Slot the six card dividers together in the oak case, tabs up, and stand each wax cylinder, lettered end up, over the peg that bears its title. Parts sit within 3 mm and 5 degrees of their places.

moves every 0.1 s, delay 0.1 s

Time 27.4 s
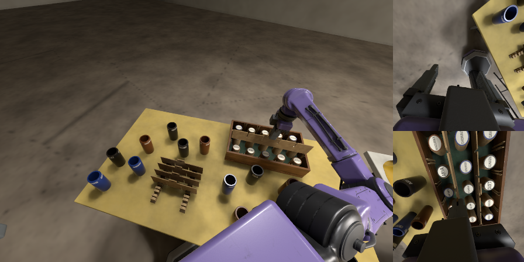C548 R589641359498600501527500596002e616607281 L378606256500600500587500549094e377574175 E471549

R502510500
R502508500
R501508499
R500511499500500499500e496508499
R499516500499500499500
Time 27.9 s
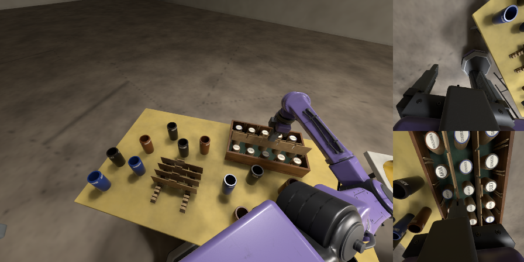C548 R589644359499600501527500596002e615609281 L378606256500600500587500549094e377574175 E471549

R499522500499500499500
R500526500
R500529500e492516495
R500530500
R500528500
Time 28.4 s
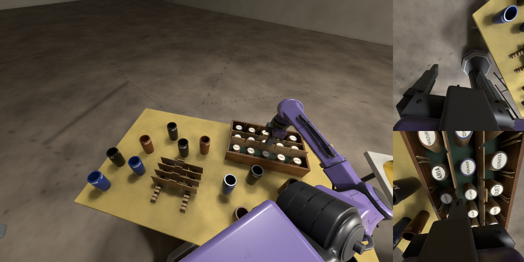C548 R589654359500600500527500596002e613614280 L378606256500600500587500549094e377574175 E471549

R500523500
R500515500e499503497
R500508500
hold
hold
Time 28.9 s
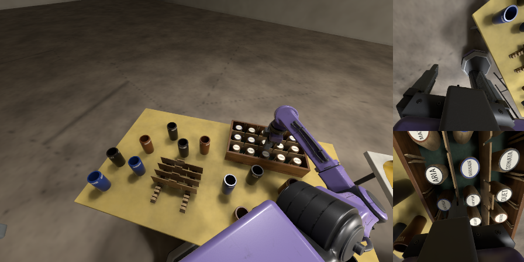C548 R589660359500600500527500596002e612616279 L378606256500600500587500549094e377574175 E471549

hold
hold
R500501500500500500522
hold
hold
hold
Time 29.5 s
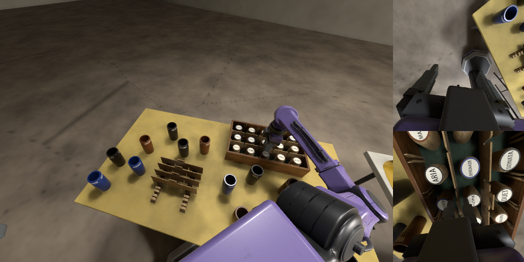C548 R589660359500600500527500596024e612616279 L378606256500600500587500549094e377574175 E471549

R500492500
R500480500
R492468497
R477460491e510479506
R459462484e510478508
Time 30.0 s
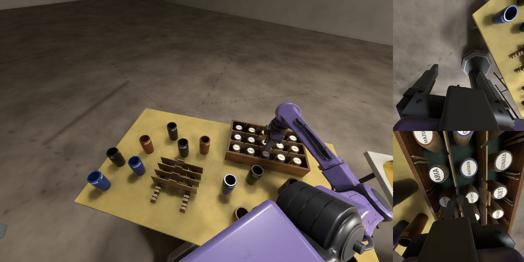C548 R587653358500600500527500596024e614612279 L378606256500600500587500549094e377574175 E471549

R444470478e508478510
R434479474e506478515
R429487471e504476520
R426491470e502473527
R425493470e499467535
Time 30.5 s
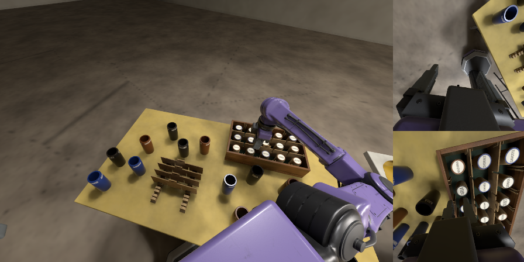C548 R563644349500600501527499596024e616603285 L378606256500600500587500549094e377574175 E471549

R425494470e495459543
R425495469
R426495469499501501500
R427496470
R428496470500501501500
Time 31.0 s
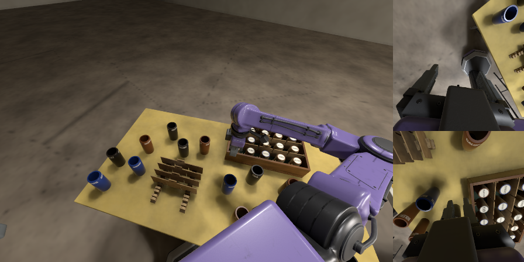C548 R535642338501600500527500596024e611578305 L378605256500600500587500549094e377574175 E471549

R427496470500501501500e430406553
R425496469e422428545
R424497469e417447538
R424498469e415460530
R424498469e415470523
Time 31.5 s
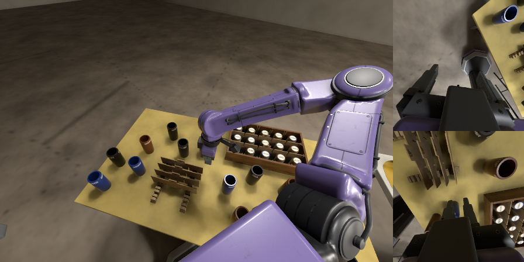C548 R508640328502600501528499596024e582549323 L378606256500600500587500549094e377574175 E471549

R423499469e416480517
R423500469e417488512
R430504471e424495507
R442508475e436501504
R459510482
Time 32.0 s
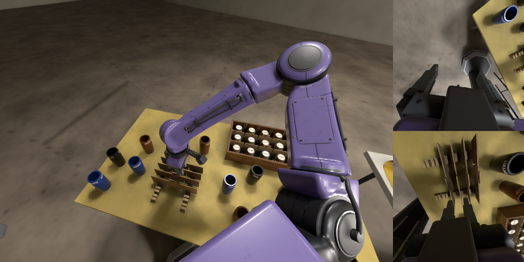C548 R481641317501600500528499596024e552543328 L378606256500600500587500549094e377574175 E471549

R476508489
hold
hold
hold
hold
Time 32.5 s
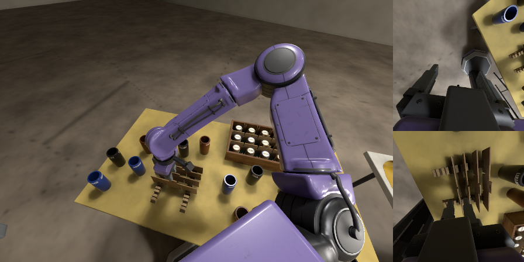C548 R475643314500600500528500596024e545544328 L378606256500600500587500549094e377574175 E471549

hold
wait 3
R500508501
R500518501
R500529501
R501535501499501500500
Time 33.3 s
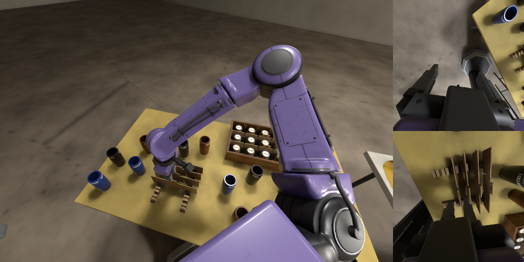C548 R475647314500600500528500596024e543546329 L378606256500600500587500549094e377574175 E471549

R501536501e488520507
R501533500e489520506
R501527500500500500500e491517505
R500521500
R500513500
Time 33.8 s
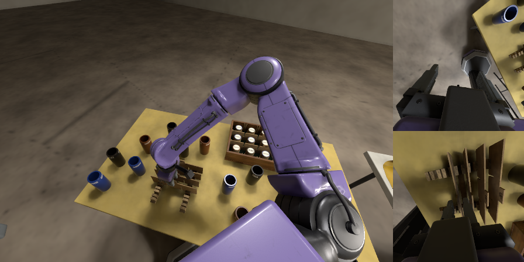C548 R475659314500600499529500596024e539552331 L378606256500600500587500549094e377574175 E471549

hold
hold
hold
hold
R500500500500500500476
hold
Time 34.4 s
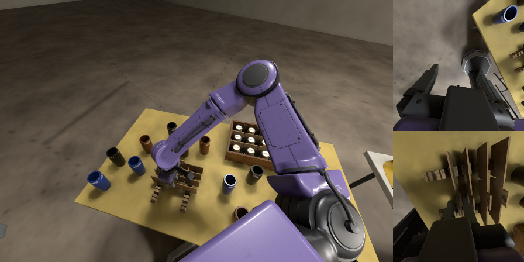C548 R475661314500600500528500596023e538553331 L378606256500600500587500549094e377574175 E471549

hold
hold
R500495500
R500486500
R500473500
R500459500e516479494
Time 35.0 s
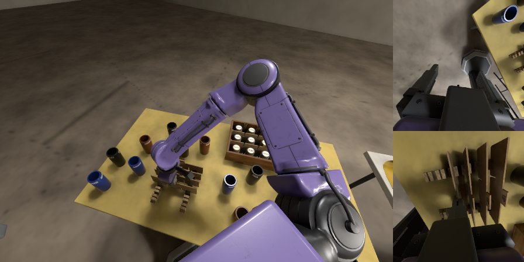C548 R475659314500600500528500596002e540551330 L378606256500600500587500549094e377574175 E471549

R501446500e522473491
R503436501500501500500e527470488
R513438507500506500500e536471487
R528449518500512500500e549478488
R543465528500519500500e558487490
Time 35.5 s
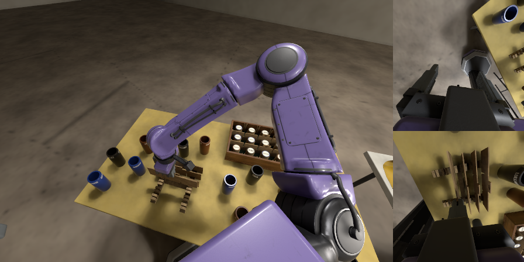C548 R477638315499600500531500595002e551541327 L378606256500600500587500549094e377574175 E471549

R553479535500523500500e563495490
R556489537500525500500e561501489
R555495536500526500500e558504487
R553497534500526500500e554509486
R551499533500526500500e550511485
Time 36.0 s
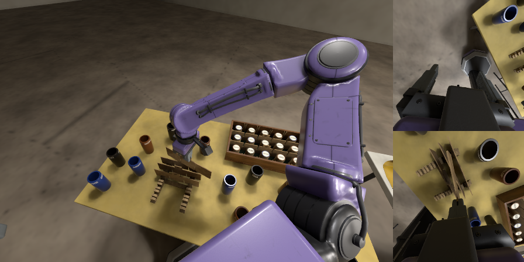C548 R493631327498600500555501584002e570540323 L378606256500600500587500549094e377574175 E471549

R550500532500526499500e547514485
R549501532500527499500
R549501532500527499500
R548501532501527500500
R548502531501526500500e536520483
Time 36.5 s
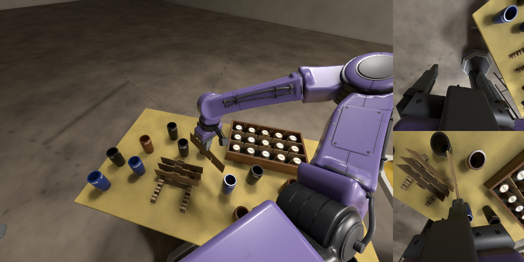C548 R512630339498600501580501560002e588545317 L378606256500600500587500549094e377574175 E471549

R548502531501526500500e534522483
R548502532500526499500e532525484
R549502532500526499500e530533485
R549502533500527499500e530545486
R550502533501527499500e529557486
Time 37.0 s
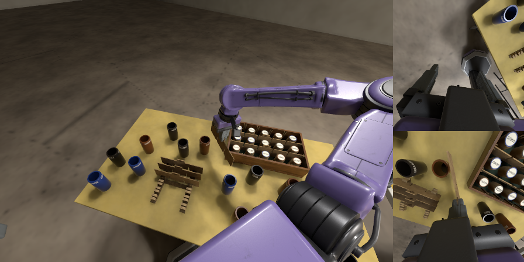C548 R532631353498600502596501527002e604558310 L378606256500600500587500549094e377574175 E471549

R552503534501527499500e525564486
R554504535501526499500
R557507537500526499500e513551488
R559510538500526499500e508534490
R554514534500524499500e505518493
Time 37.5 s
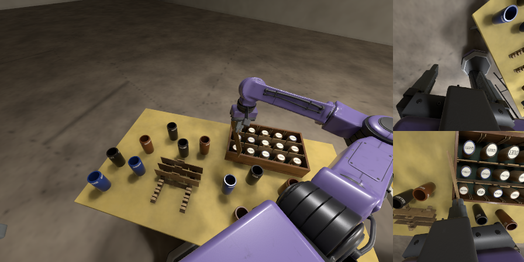C548 R551632366499600503600502494002e612579305 L378606256500600500587500549094e377574175 E471549

R544520527501519498500e504508496
R530519518501513499500
R517514510
hold
hold
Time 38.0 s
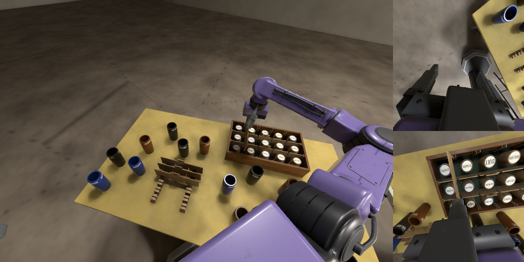C548 R565638374500600503596501474002e612581303 L378606256500600500587500548094e377574175 E471549

hold
R501500500
hold
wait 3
R500505500499500499500
R500510500
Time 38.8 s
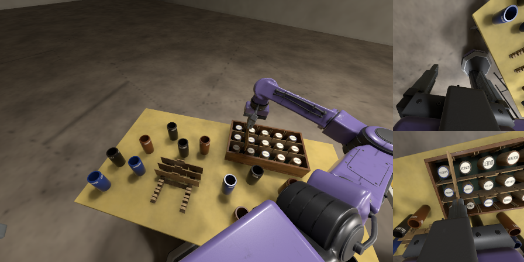C548 R565638375500600504596501473002e613581303 L378606256500600500587500549094e377574175 E471549

R500513500
R500513500
R499511499
R499509498
R499508498
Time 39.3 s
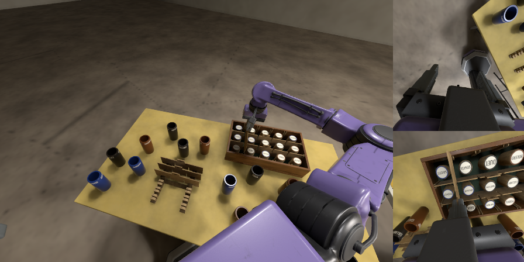C548 R565643374501600503596499473002e612580304 L378606256500600500587500549094e377574175 E471549

R500509498
R500511500498500501500
R501514502496500501500
R501519503
R501525502
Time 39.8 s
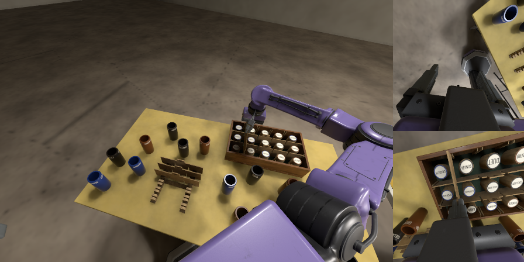C548 R565647375500600500596500473002e611577306 L378606256500600500587500549094e377574175 E471549

R500529501
R500530500
R501527500
R501523500
R500515500
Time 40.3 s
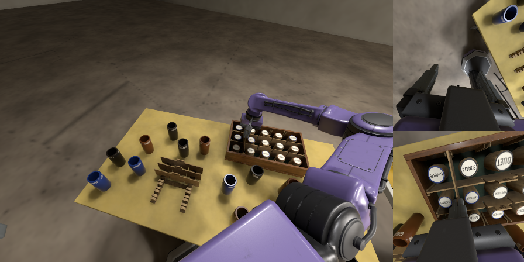C548 R565658375500600499596500473002e608574309 L378606256500600500587500549094e377574175 E471549

hold
hold
hold
hold
R501501500500500500522
hold
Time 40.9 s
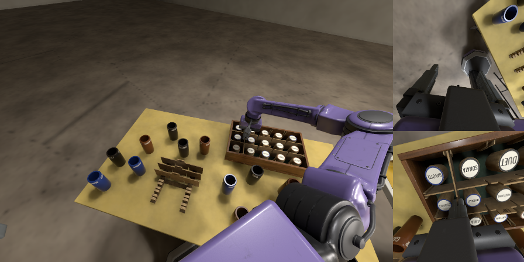C548 R565660375500600500596500473002e608573310 L378606256500600500587500549094e377574176 E471549

hold
hold
R500498499
R500487499
R498475498500499500500
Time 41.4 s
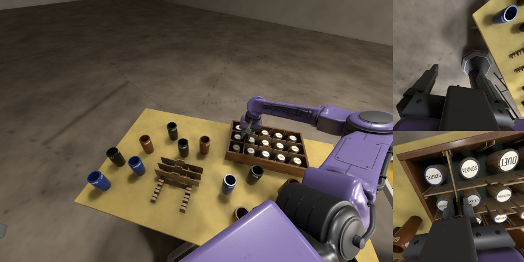C548 R565659375500600500596499473024e608574309 L378606256500600500587500549094e377574175 E471549

R487464493500494500500
R474460484500488500500
R460465476500481500500
R451473471500477500500
R448482468499475500500
